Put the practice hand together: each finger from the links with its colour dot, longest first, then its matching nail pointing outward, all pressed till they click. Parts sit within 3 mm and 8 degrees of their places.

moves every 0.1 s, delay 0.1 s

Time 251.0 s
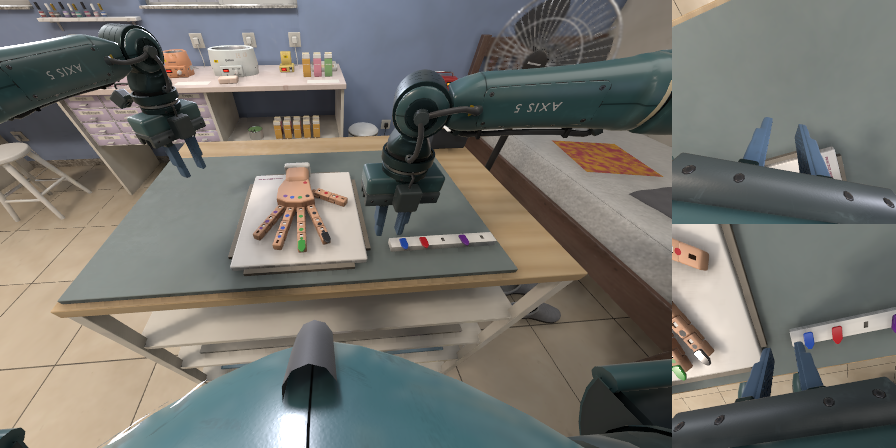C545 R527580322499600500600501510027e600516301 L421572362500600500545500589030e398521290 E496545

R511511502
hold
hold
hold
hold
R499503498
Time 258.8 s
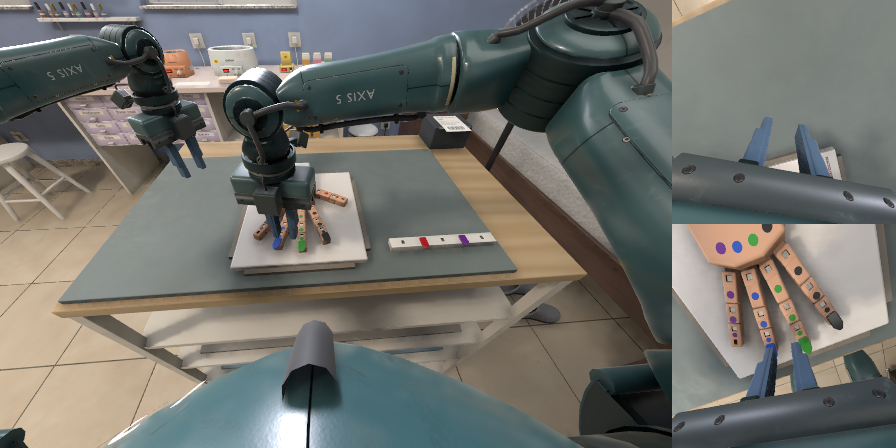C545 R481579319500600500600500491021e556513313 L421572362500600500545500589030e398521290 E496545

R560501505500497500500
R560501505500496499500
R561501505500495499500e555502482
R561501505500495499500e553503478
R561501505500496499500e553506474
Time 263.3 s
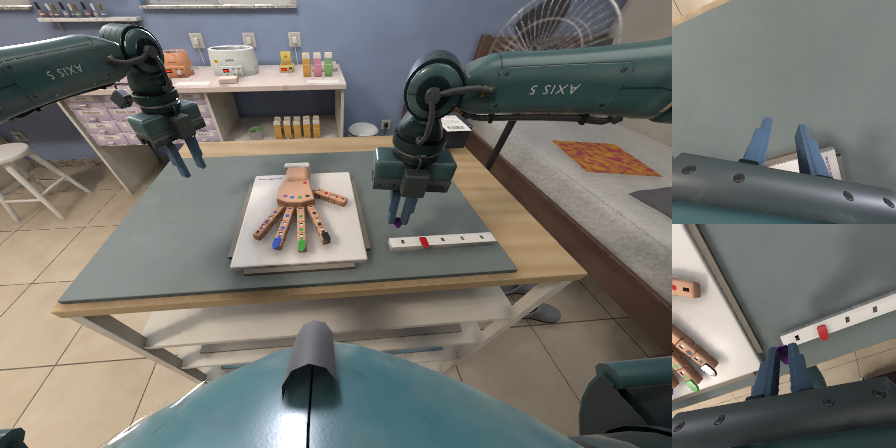C545 R525575325500600500600500492013e597513302 L421572362500600500545500589030e398521290 E496545

R435500501500510500500
R435500501500510500500
R436500500500509501500
R436500500501508501500
R438500501501508501500e439501499
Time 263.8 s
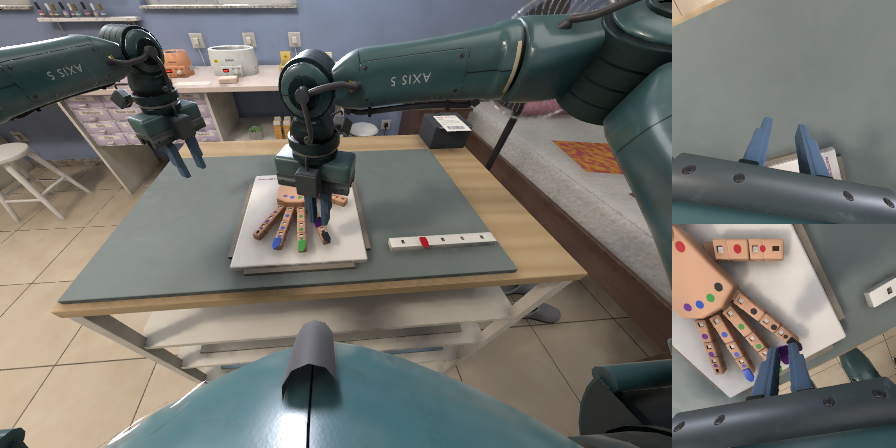C545 R490575325501600499597499474013e564511312 L421572362500600500545500589030e398521290 E496545

R447500501500507501500e447501495
R459502501500504501500e459506495
R473506501501503500500e473507496
R485511501501502500500
R494508501
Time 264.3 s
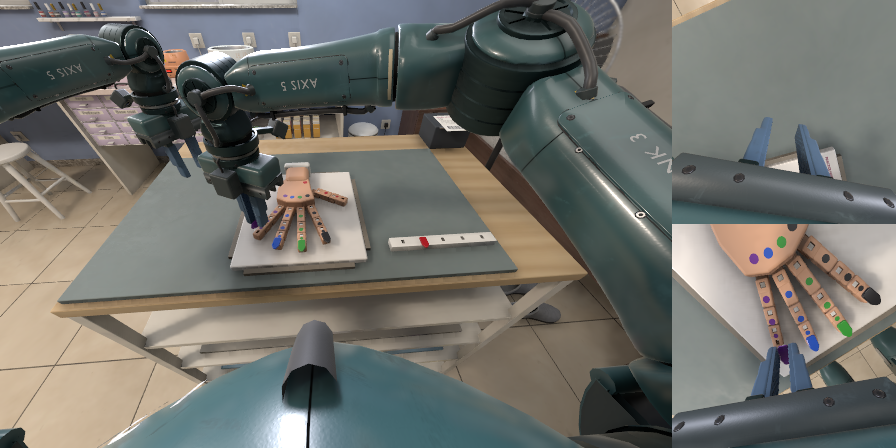C545 R464576324500600500593500464013e538513310 L421572362500600500545500589030e398521290 E496545

R499503501
hold
hold
R501502501
R501504501
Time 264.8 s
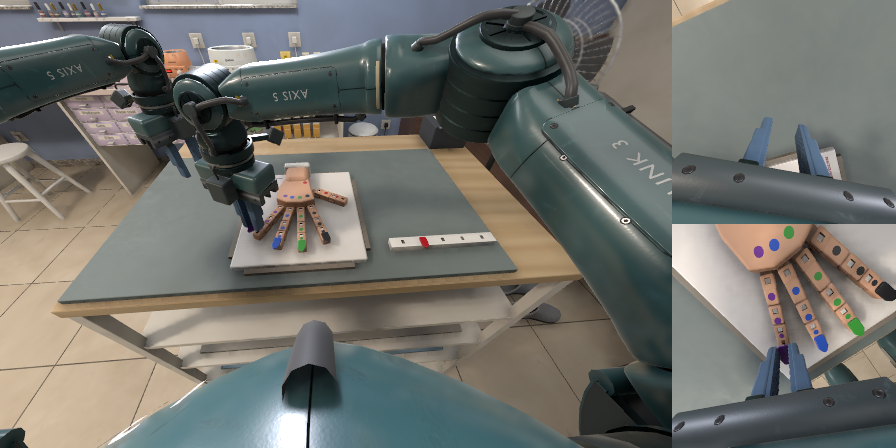C545 R463579325500600500593500463013e536514310 L421572362500600500545500589030e398521290 E496545

R500506500
R500506500
R500505500
R501503501
R501502501
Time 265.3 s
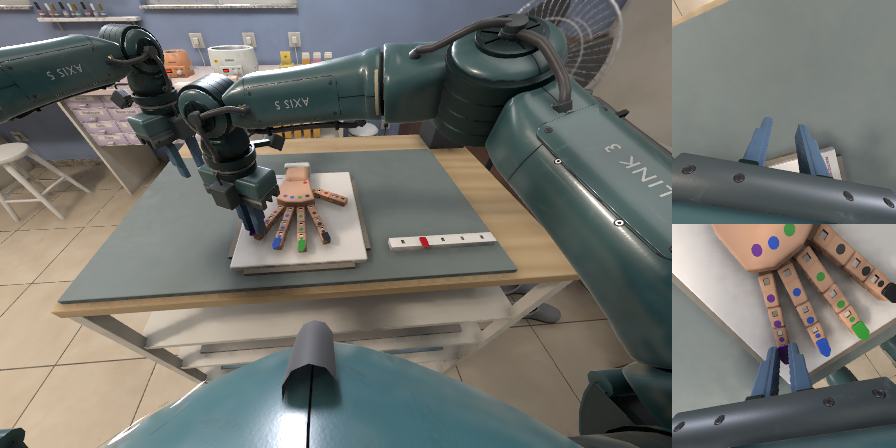C545 R463581325500600500593500463013e536515310 L421572362500600500545500589030e398521290 E496545

R501503501
R501504501
R501505501
hold
hold
R500510500
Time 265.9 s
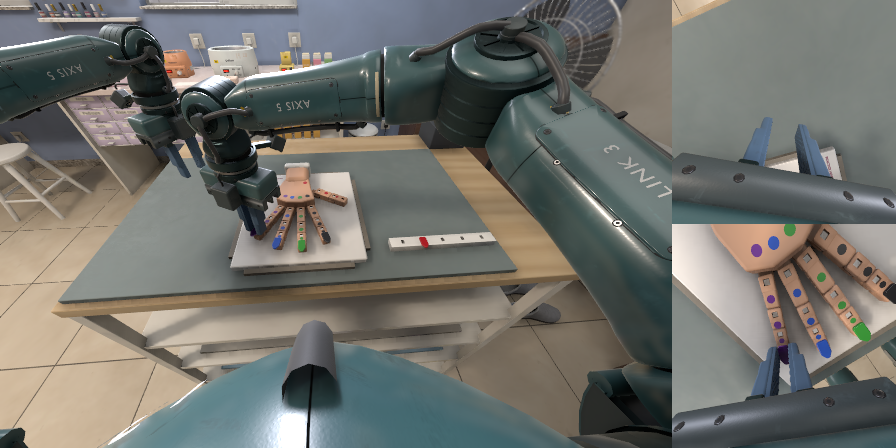C545 R463582325500600500593501463013e537516311 L421572362500600500545500589030e398521291 E496545

R500515500
R500515500
R501513500
hold
hold
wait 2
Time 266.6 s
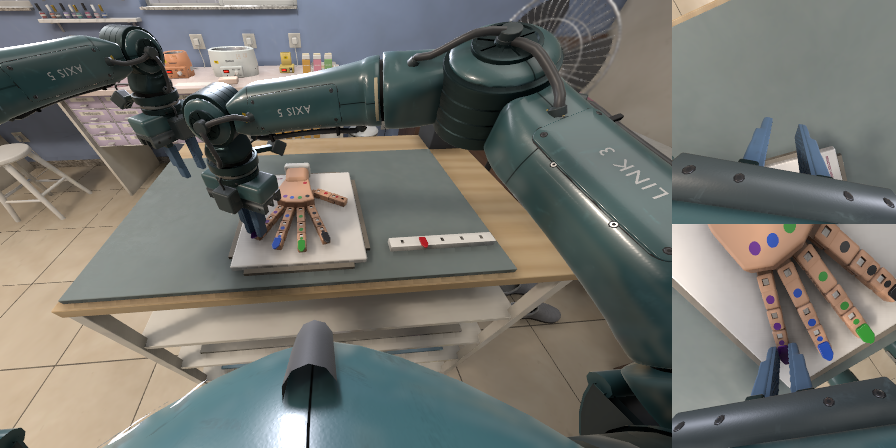C545 R463583325499600501593501463013e536517311 L421572362500600500545500589030e398521291 E496545

R501509500
R501505500
R501504500
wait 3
R501504500500500499510
R501504500500500499507
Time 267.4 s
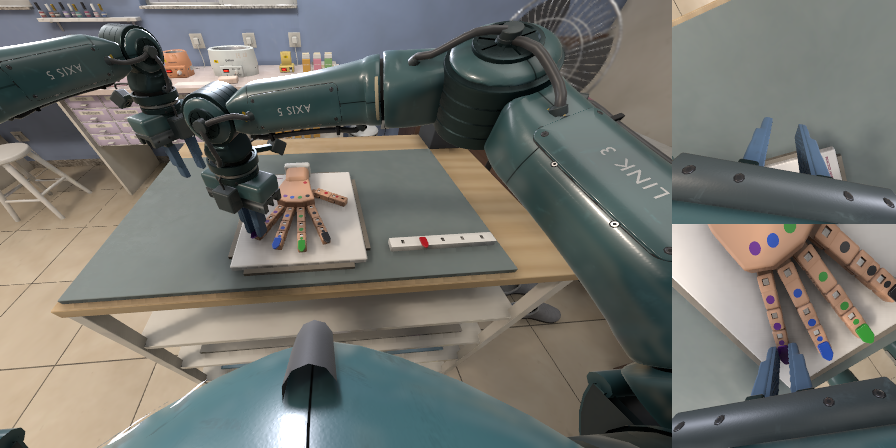C545 R463583325499600500593501463013e537517311 L421572362500600500545500589030e398521291 E496545

hold
hold
R499498500
R500488500
R503478500
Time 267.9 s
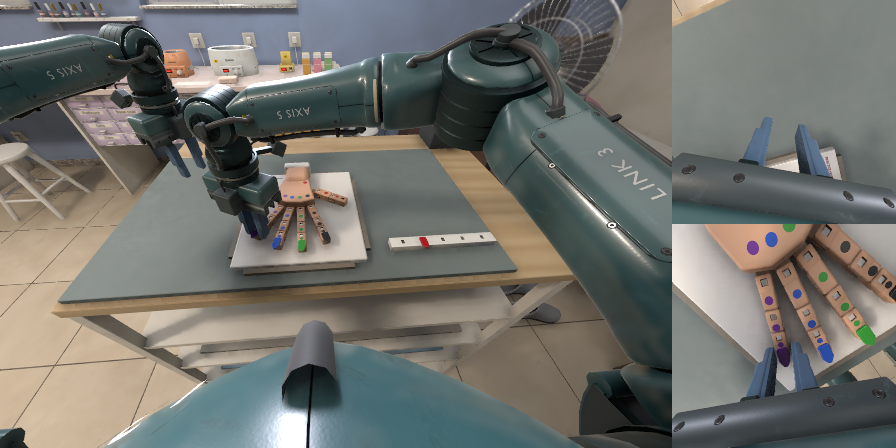C545 R463584325500600500593500463020e536517311 L421572362500600500545500589030e398521290 E496545

R517483500500499501500
R534495500500496500507
R549501500500493500500
R558501499500491500500
R562501499500490500500
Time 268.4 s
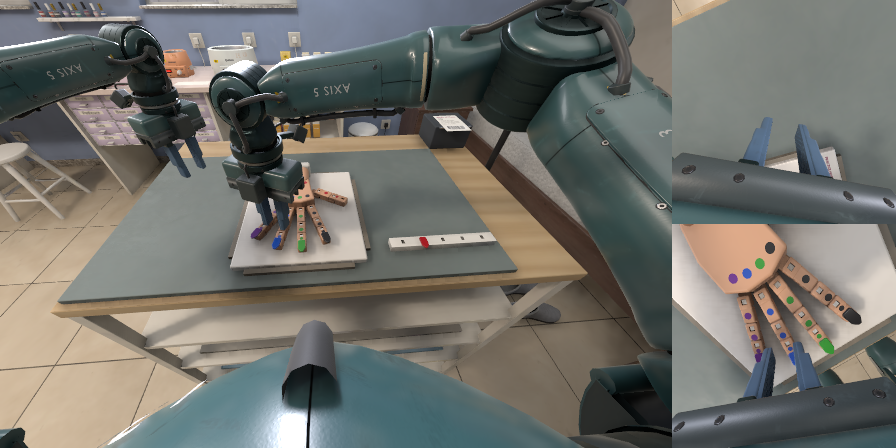C545 R476578325500600501595500469027e550512312 L421572362500600500545500589030e398521290 E496545

R564501500500488499500
R563502500499488499500
R564502500499488499500
R564501499500488499500e558504479
R564501499500488499500e556505474
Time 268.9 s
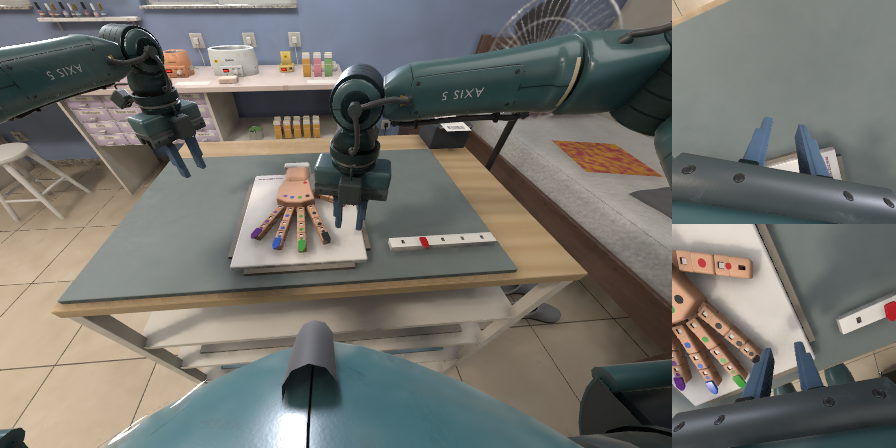C545 R510579325500600500599500489027e584513308 L421572362500600500545500589030e398521290 E496545

R561502499500489499500e552508471
R556503500500491500500e546511470
R543509500500494500500e533510476
R528514499500496499500e519510486
R513510500
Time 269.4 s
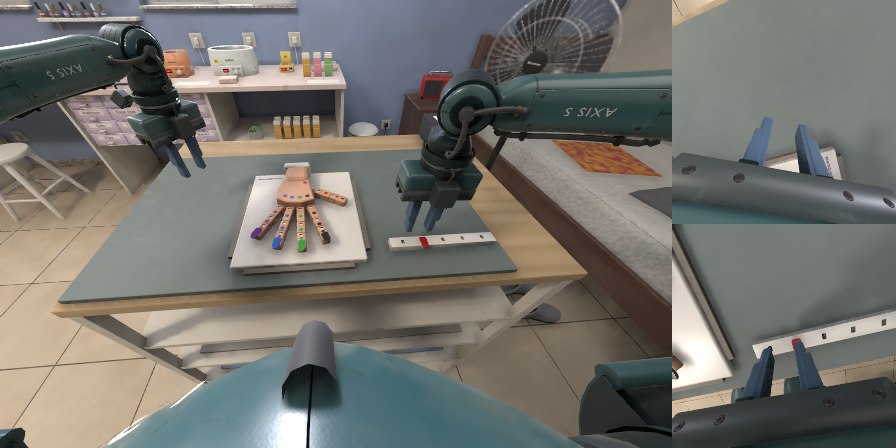C545 R541581325499600500600501507027e610518293 L421572362500600500545500589030e398521291 E496545

R504504500
hold
hold
R498503497500499500500
R496506495
R497510496
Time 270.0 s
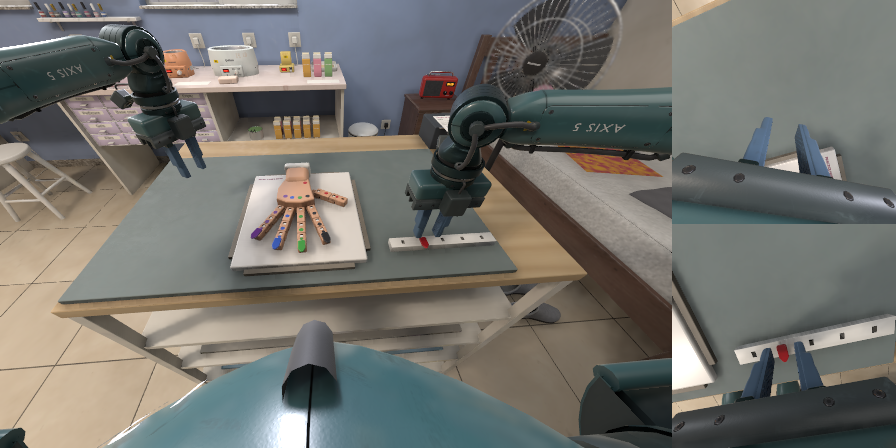C545 R544584324500600500600500510027e612520292 L421572362500600500545500589030e398521290 E496545

R499513499500500499500
R500509500
hold
hold
R500501500
R500499500500500500473
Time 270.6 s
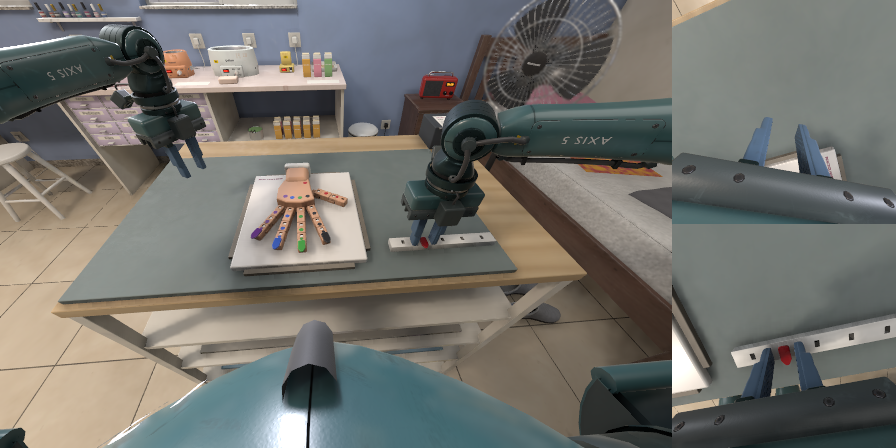C545 R543587323501600500599499510027e611521293 L421572362500600500545500589030e398521291 E496545

hold
hold
hold
hold
hold
R500498500
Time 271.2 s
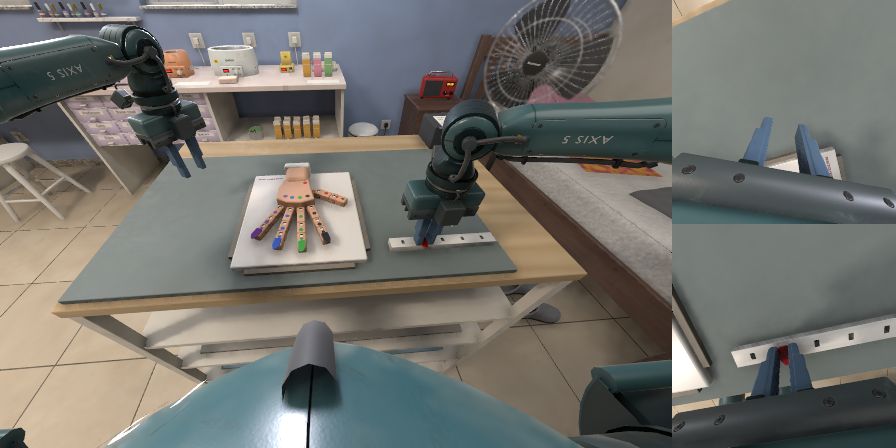C545 R543587323501600500599499510013e611521293 L421572362500600500545500589030e398521290 E496545

R500490500
R499481501500499500500
R494475505500494500500
R486475510499487500500
R473483519499479500500
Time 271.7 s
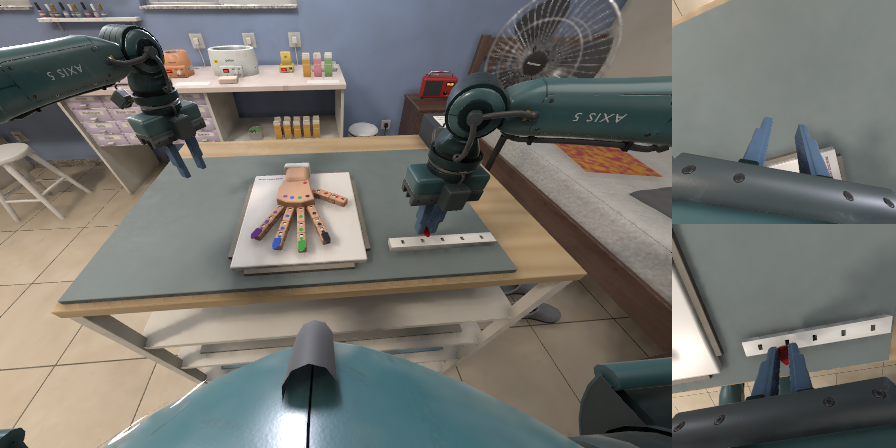C545 R541579325501600500599499517013e610518293 L421572362500600500545500589030e398521291 E496545

R463492528500473500500
R457498532501468500500e457496528
R455499533501465501500
R456500533500465501500
R459501531500469501500
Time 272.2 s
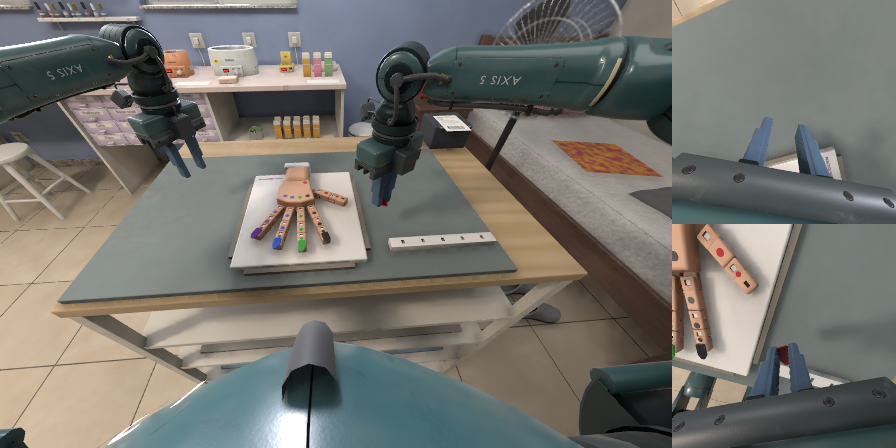C545 R520575340501600499575500567013e591516306 L421572362500600500545500589030e398521290 E496545

R465502526501476501500
R473504520501483500500
R484508513501489500500
R492511508501492500500
R497507504
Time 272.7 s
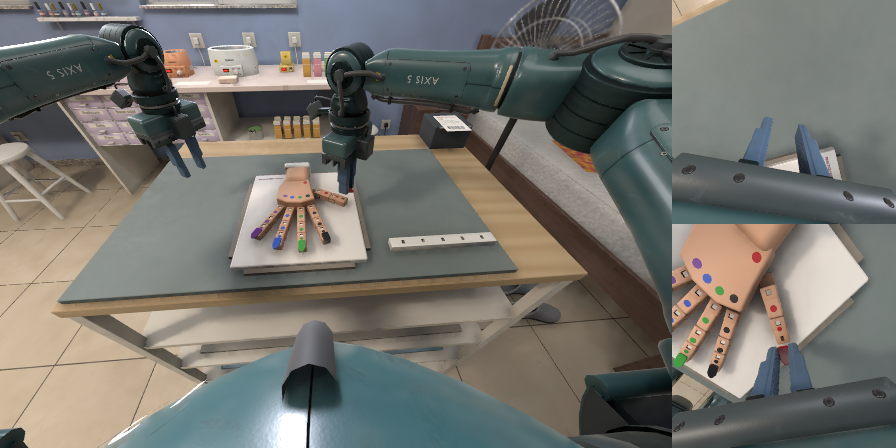C545 R506577351500600499547500588013e571519313 L421572362500600500545500589030e398521290 E496545

hold
R500500500
hold
R500501500
R500503499
R499505498
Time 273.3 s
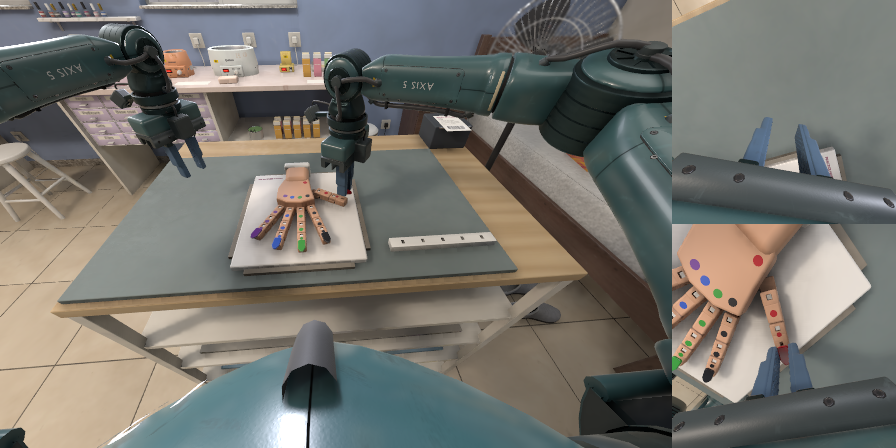C545 R505579351500600500545500589013e570521314 L421572362500600500545500589030e398521290 E496545

R500505498
R500505499
R500505500
R500504500
R499503501
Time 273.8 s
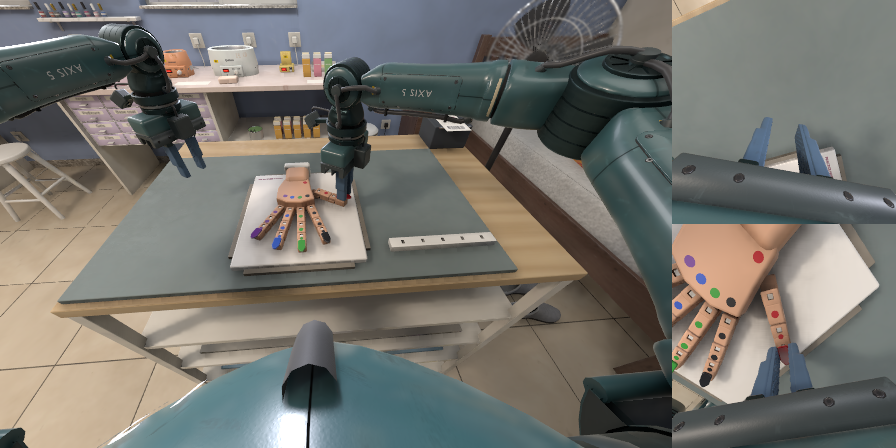C545 R505581351500600500545500589013e571522314 L421572362500600500545500589030e398521290 E496545

R499503501
R499504500
R500505500
R500505500
hold
R500505500
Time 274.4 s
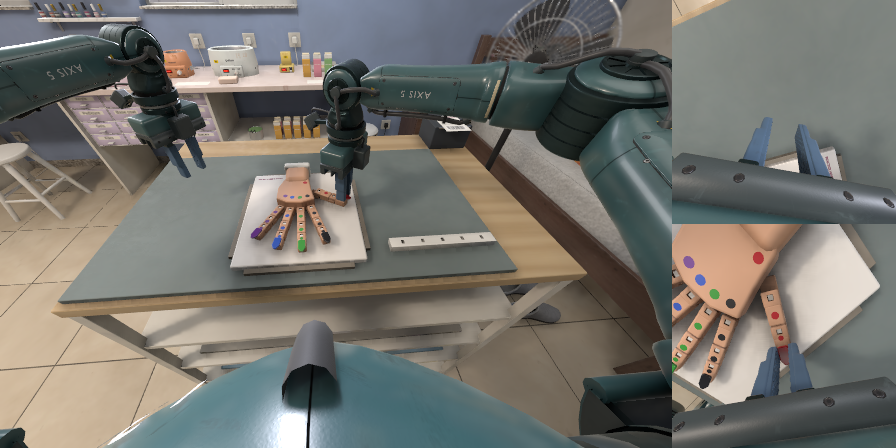C545 R504582351500600500545500589013e570522314 L421572362500600500545500589030e398521291 E496545

hold
R500506500
R500511500
R500515500
R500516500
R500517500
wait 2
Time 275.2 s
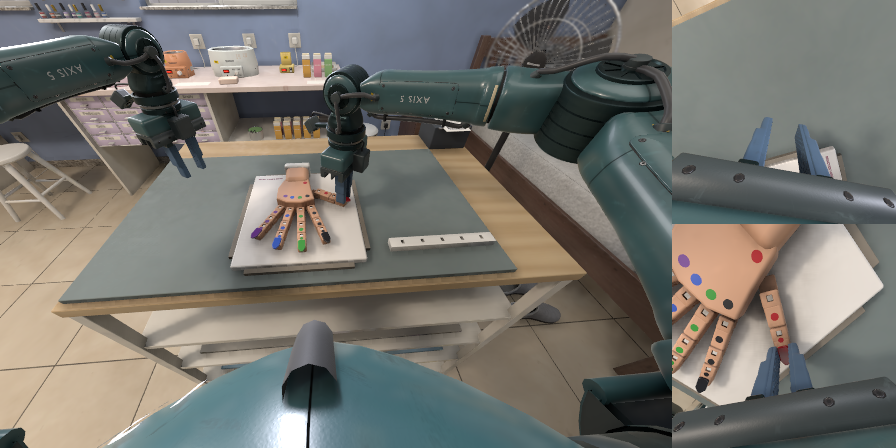C545 R504583351500600501545499589013e570523315 L421572362500600500545500589030e398521291 E496545

hold
R500513500
R500509500
R500506500
R500505500
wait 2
R500505500500499500510
R500505500500500500507
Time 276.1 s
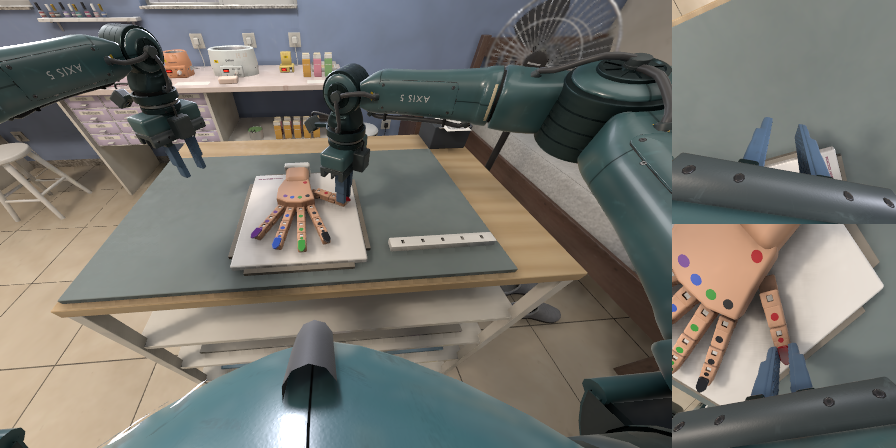C545 R504583351500600500545500589013e570523315 L421572362500600500545500589030e398521291 E496545

R500505500499500500500
hold
R499498498
R499486498
R507478497
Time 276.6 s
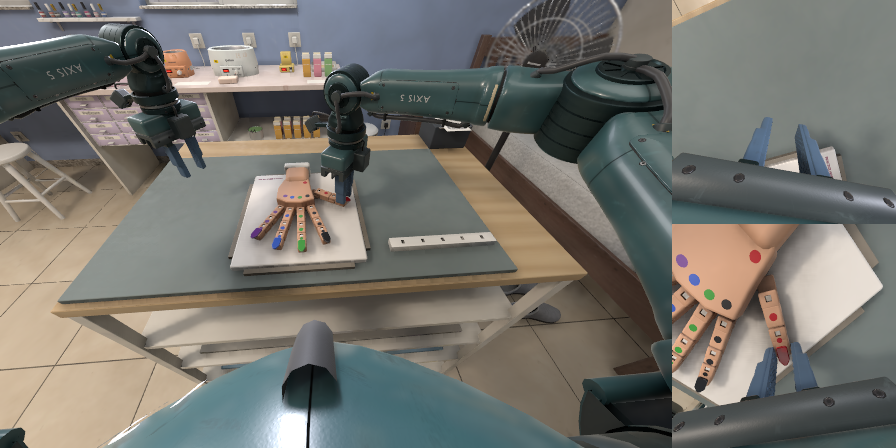C545 R505583351500600500544500590020e570523314 L421572362500600500545500589030e398521290 E496545

R521482491
R534487485500500501530
R544486480e546491483
R550484478500500500500e549489477
R553484477
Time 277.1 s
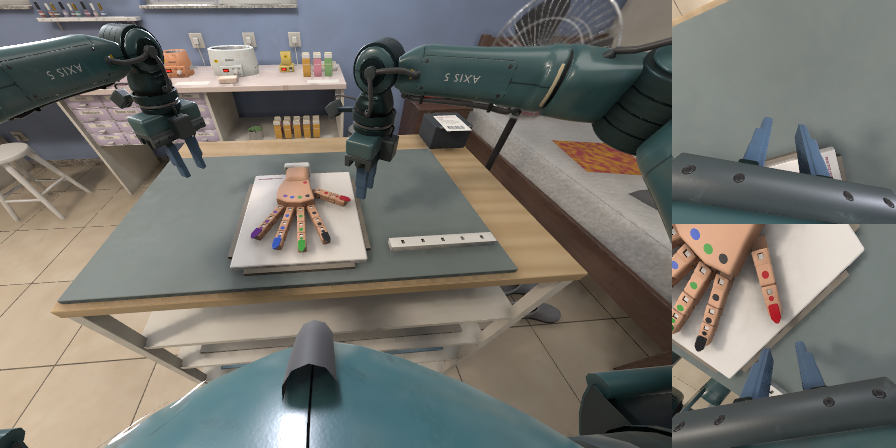C545 R518574345499600500544500590034e585518309 L421572362500600500545500589030e398521290 E496545

R553484476
R553483476
R551483477
R549485478
R543487481
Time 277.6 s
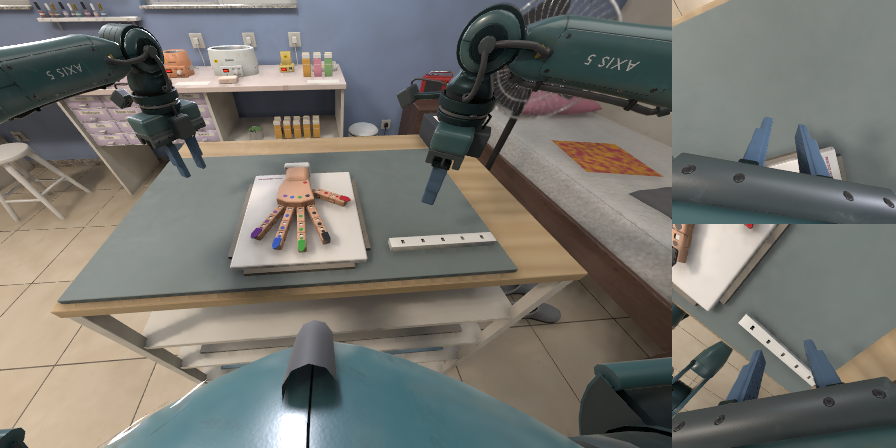C545 R546565332499600500545500590050e610517292 L421572362500600500545500589030e398521290 E496545

R535489485
R523493490
hold
R502500499
R500500500
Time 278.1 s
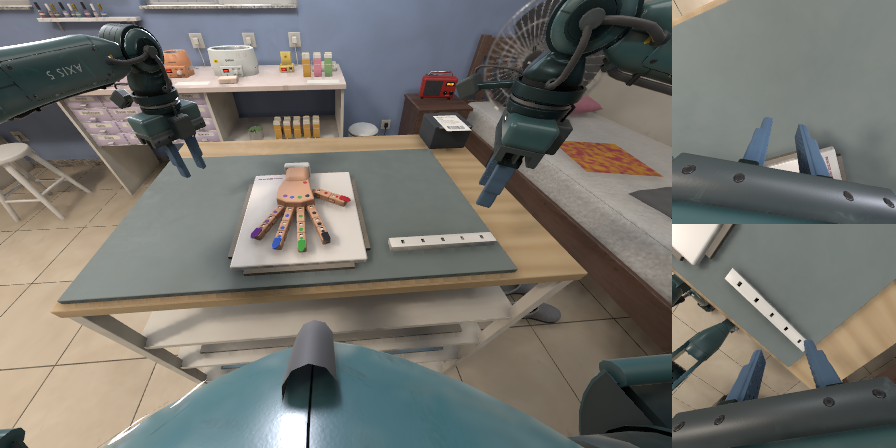C545 R562560326500600500544500590050e621520281 L421572362500600500545500589030e398521290 E496545

hold
hold
hold
hold
hold
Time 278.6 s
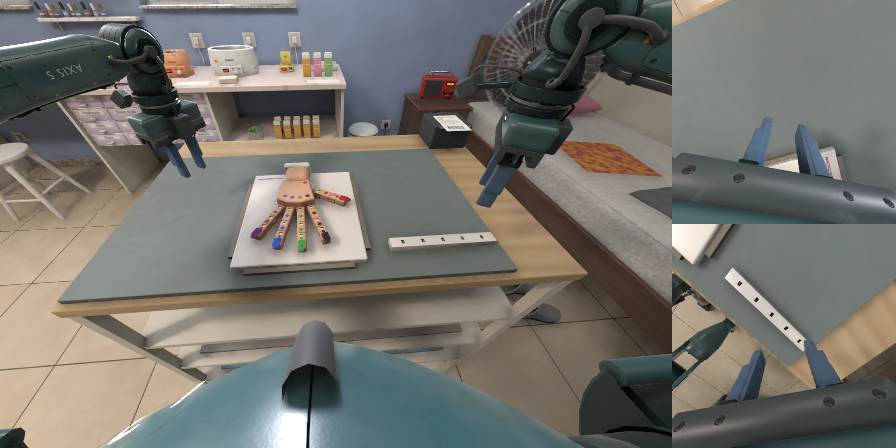C545 R562560326500600500544500590050e621520281 L421572362500600500545500589030e398521290 E496545

hold
hold
hold
hold
hold
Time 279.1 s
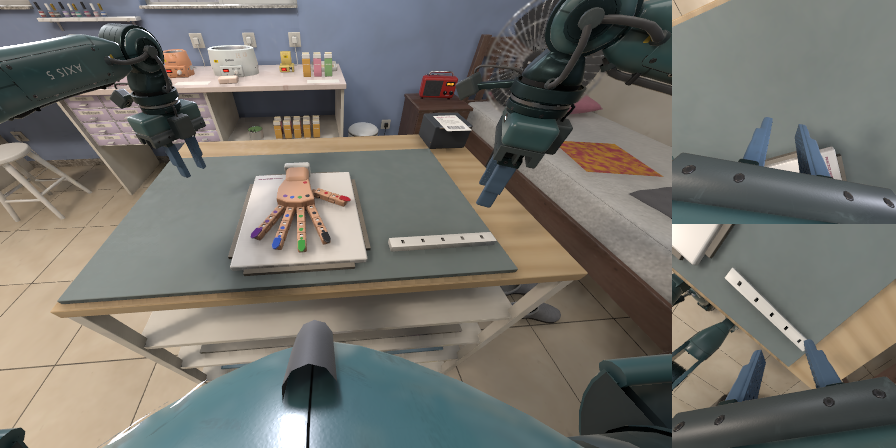C545 R562560326500600500544500590050e621520281 L421572362500600500545500589030e398521290 E496545

done
